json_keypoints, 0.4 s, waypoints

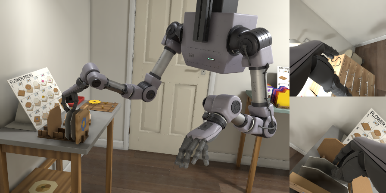R 560 -383 153, -2 2 -100, 73 -68 -3, 10, tips 15 34 124, 22 59 126, 5 59 125, -11 40 66, -27 38 60. L 419 324 179, 23 18 -96, -97 9 -22, 96, tips 15 12 123, 26 -105 124, 5 -106 125, -16 -106 122, -40 -102 103. Base. Camera 1008 841 606, -57 -77 -28, -81 58 6
{"right": {"points": [562.0, -385.0, 272.5, 548.7, -372.6, 152.9, 570.6, -393.2, 152.2], "thumb": [15.1, 34.2, 124.4], "index": [21.5, 59.2, 125.7], "middle": [5.0, 59.4, 125.4], "ring": [-11.3, 40.1, 65.9], "little": [-27.0, 37.6, 59.9]}, "left": {"points": [390.8, 303.3, 294.1, 362.6, 329.6, 166.5, 475.3, 319.4, 192.2], "thumb": [15.0, 12.0, 123.1], "index": [25.9, -105.4, 124.4], "middle": [5.0, -106.2, 125.3], "ring": [-16.1, -106.3, 121.7], "little": [-39.7, -102.0, 103.2]}, "base": [0.0, 0.0, 0.000]}

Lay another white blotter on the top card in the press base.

{"right": {"points": [561.9, -385.0, 271.7, 551.6, -375.2, 152.0, 568.0, -390.6, 151.5], "thumb": [15.1, 39.2, 124.3], "index": [20.5, 53.2, 125.7], "middle": [5.0, 54.4, 125.4], "ring": [-11.3, 40.1, 66.0], "little": [-27.0, 38.4, 59.4]}, "left": {"points": [391.1, 303.2, 294.4, 362.9, 329.5, 166.8, 475.5, 319.3, 192.5]}, "base": [0.1, 0.2, 0.000]}
